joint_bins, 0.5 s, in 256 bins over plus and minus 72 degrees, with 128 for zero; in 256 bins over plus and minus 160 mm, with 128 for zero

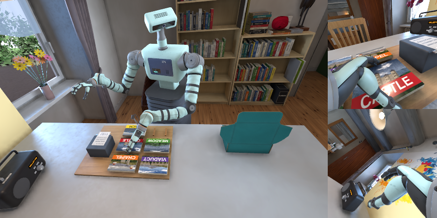R joints 15 26 21 125 41 -54 18, 540 -368 1035, 80 0 -60, 60 0 80, 66, tips 13 0 105, 18 78 105, 3 79 105. L joints 39 12 -36 83 20 -66 102, 582 -7 780, 21 -55 -81, -94 -35 0, 81, tips 13 23 96, 18 -102 96, 3 -102 97. Torso joints 227. Base. Camera 1065 527 1494, -72 -40 -57, -44 90 -8

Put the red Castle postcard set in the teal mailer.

128 128 128 128 128 128 128 210 128 128 128 128 128 128 128 128 128 129 128 126 125 127 129 129 255 129 124 131 128 130 129 128 133 130 128 128 128 128
